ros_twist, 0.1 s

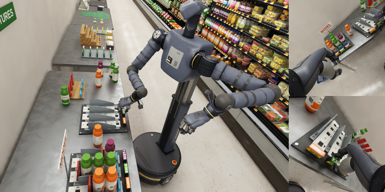R 430 -50 61, -8 -19 -98, 92 -38 0, 13, tips 15 31 124, 24 58 125, 6 59 125, -10 43 56, -22 42 51. L 368 434 318, -1 0 -100, -91 41 1, 18, tips 15 -30 124, 24 -64 125, 6 -63 125, -10 -41 66, -21 -39 59. Base. Camera 944 759 921, -52 -62 -59, -82 54 16

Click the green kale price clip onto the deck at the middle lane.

right_twist: {linear: {x: 0.003, y: 0.000, z: -0.016}, angular: {x: -0.01, y: -0.04, z: -0.05}}
right_gripper: {position: 0.001}
right_thumb: {thumb_x: 0.000, thumb_y: 0.000, thumb_z: 0.000}
right_index: {index_x: 0.000, index_y: 0.000, index_z: 0.000}
right_middle: {middle_x: 0.000, middle_y: 0.000, middle_z: 0.000}
right_ring: {ring_x: 0.000, ring_y: 0.000, ring_z: 0.000}
right_little: {little_x: 0.000, little_y: 0.000, little_z: 0.000}
left_twist: {linear: {x: 0.000, y: 0.000, z: 0.000}, angular: {x: 0.00, y: 0.00, z: 0.00}}
left_gripper: {position: 0.018}
left_thumb: {thumb_x: 0.000, thumb_y: 0.000, thumb_z: 0.000}
left_index: {index_x: 0.000, index_y: 0.000, index_z: 0.000}
left_middle: {middle_x: 0.000, middle_y: 0.000, middle_z: 0.000}
left_ring: {ring_x: 0.000, ring_y: 0.000, ring_z: 0.000}
left_little: {little_x: 0.000, little_y: 0.000, little_z: 0.000}
cmd_vel: {linear: {x: 0.000, y: 0.000}, angular: {z: 0.00}}
